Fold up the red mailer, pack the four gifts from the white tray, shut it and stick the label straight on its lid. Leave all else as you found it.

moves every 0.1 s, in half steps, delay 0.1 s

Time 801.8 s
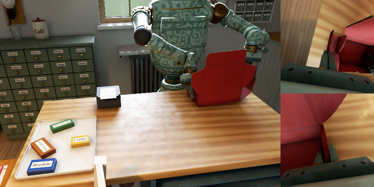C527 R568644513510577437403495478017e502565532 L639621535493596472403487478002e685587605

L413486484511502460518
L436494486508502465500
L469496493e467486454
L494500501501500498500e491504495
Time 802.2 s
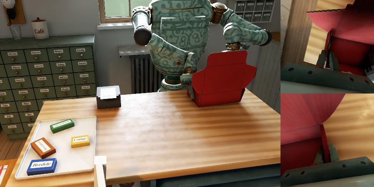C527 R568644513510577437403495478017e502565532 L623617531520596478404515478020e673580579

L501502503501500503515
L514498504496500521500
L538494507491500553509
L575492511490500574500
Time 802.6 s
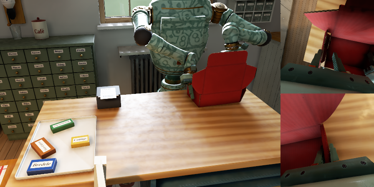C527 R568644513510577437403495478017e502565532 L625617531509597477403504478045e678586589

L607490514488502580510e573518679
L622502516489502575500e551504665
L630526517489502568510e521504626
L613556511491502556500e495526570
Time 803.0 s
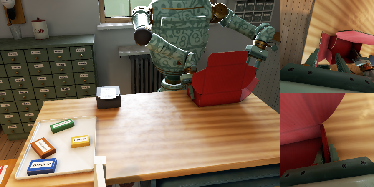C527 R569644513510577437403495478017e502565532 L645616534461587470413454480055e688588617

L578582506495504542500
L538572503499504525500
L510534499
L497508501500500500500
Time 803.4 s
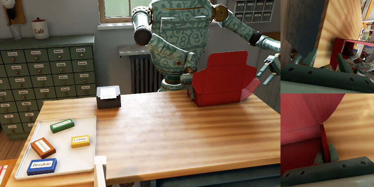C527 R569644513510577437403495478017e502565532 L664630536433567467434427485064e685595625

L497502501
L498502499500500500511
L484510492500500504500
L462524481499502509506
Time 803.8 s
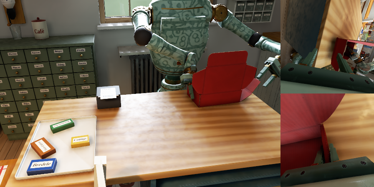C527 R569644513510577437403495478017e502565532 L663631536434567467433427485074e685595625

L445522478500502512500
L438506483501502510500
L436498486500500507500
L437498487499500506489
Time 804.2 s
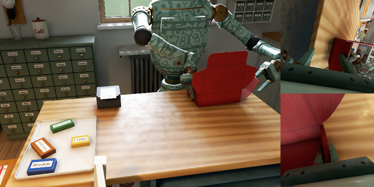C527 R569644513510577437402495478017e502565532 L653635532428562468439422486080e681601621

L444500489e477524491
L451502488500500504488e479522489
L454502491500502504500
L459500491500502504500
